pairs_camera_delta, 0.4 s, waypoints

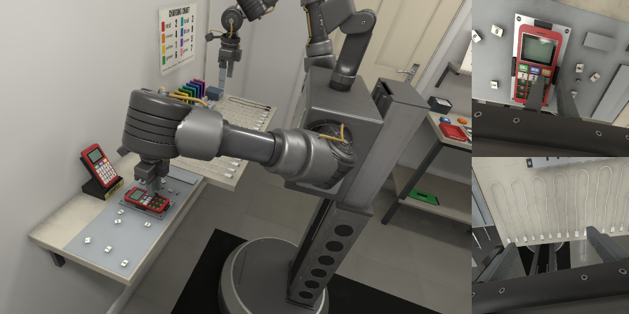R -38 -296 1015, -14 80 59, 23 -55 80, 110. L -253 101 828, -14 80 59, 33 -52 79, 20. Base. Camera 645, 14 -80 -59

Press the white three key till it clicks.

R: position x=+0 y=+0 z=+0 | L: position x=-1 y=+5 z=+9 rotation rx=+0.1 ry=+0.0 rz=+0.0 | base forward=+0 left=+0 turn_left=+0.0
